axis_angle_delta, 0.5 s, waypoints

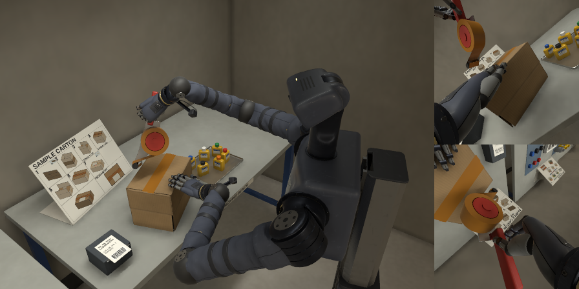R 698 -258 440, 60 -64 -48, 47 77 -43, 0, tips 40 43 121, 20 64 128, 4 47 123, -12 52 119, -27 56 109. L 513 -168 145, 38 -19 -91, -81 41 -42, 30, tips 56 -104 74, 27 -143 97, 4 -153 102, -18 -145 98, -39 -123 85. Base. Camera 44 827 1088, 28 -79 -54, -95 -32 -2

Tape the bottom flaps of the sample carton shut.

right position: 0.4 6.5 1.0; rotation: -0.14 0.36 -0.92 17.9; gripper: 0.1; thumb: -1.8 3.2 -1.7; index: -0.1 -3.3 -1.3; middle: 0.1 -0.5 -0.2; ring: 0.0 0.1 0.1; little: 0.0 0.0 0.0
left position: 0.0 0.0 -1.0; rotation: -0.84 0.13 -0.52 0.1; gripper: 2.9; thumb: 0.0 0.0 0.0; index: 0.0 0.0 0.0; middle: 0.0 0.0 0.0; ring: 0.0 0.1 0.0; little: 0.0 0.0 0.0
base: 0.0 0.0 0.0
